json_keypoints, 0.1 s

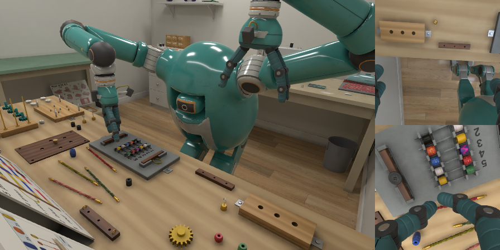R 447 -84 93, 2 5 -100, 32 95 5, 42, tips 0 -9 145, 12 8 147, -12 92 135. L 340 321 294, 0 0 -100, 0 -100 0, 126, tips 0 75 145, 12 -74 147, -12 -74 147. Base. Camera 851 517 434, -73 -54 -42, -60 80 4
{"right": {"points": [445.0, -89.7, 212.9, 437.5, -113.6, 91.5, 457.2, -54.5, 94.6], "thumb": [0.0, -9.4, 145.3], "index": [11.5, 8.0, 146.5], "middle": [-11.5, 92.2, 135.2]}, "left": {"points": [339.5, 321.5, 413.7, 339.7, 248.3, 293.8, 339.5, 394.4, 293.7], "thumb": [0.0, 75.1, 145.4], "index": [11.5, -74.0, 146.6], "middle": [-11.5, -74.0, 146.6]}, "base": [0.0, 0.0, 0.000]}

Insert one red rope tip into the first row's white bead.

{"right": {"points": [447.4, -80.3, 210.0, 432.3, -100.3, 88.3, 472.7, -49.8, 92.2], "thumb": [0.0, -8.7, 145.1], "index": [11.5, 8.4, 146.4], "middle": [-11.5, 98.1, 132.2]}, "left": {"points": [339.6, 321.6, 413.6, 339.7, 248.5, 293.7, 339.6, 394.6, 293.5]}, "base": [0.1, 0.0, 0.000]}
